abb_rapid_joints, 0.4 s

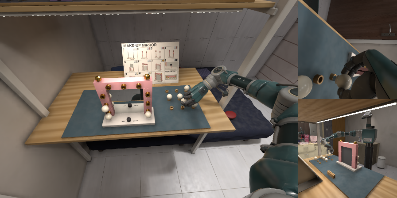R joints 85 67 -104 62 -31 83 16, 535 -371 90, 51 42 -75, -67 74 -3, 27, tips 15 23 124, 24 64 125, 6 65 125, -10 40 60, -21 40 55. Torso joints 647. Base. Head -17 45. Camera 130 -31 592, 68 -21 -71, -29 -96 0
MoveAbsJ [84.7,66.8,-104.2,62.3,-31.0,82.9,15.6], vmax, fine, tool0;
g_MoveTo 26.5;
Set_thumb [15.1,23.1,124.5];
Set_index [24.2,64.4,125.2];
Set_middle [5.8,64.9,125.4];
Set_ring [-9.6,40.2,59.9];
Set_little [-21.1,39.9,54.6];
Set_torso [647.4];
Set_base [0.0,0.0,0.0];
Set_head [-17.2,44.7];

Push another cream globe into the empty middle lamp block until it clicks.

MoveAbsJ [95.6,59.4,-112.0,69.7,-47.5,90.9,19.2], vmax, fine, tool0;
g_MoveTo 11.6;
Set_thumb [16.0,36.9,121.6];
Set_index [23.2,58.1,123.5];
Set_middle [6.0,58.6,123.0];
Set_ring [-9.6,41.2,56.5];
Set_little [-21.2,41.2,52.4];
Set_base [0.1,0.0,0.0];
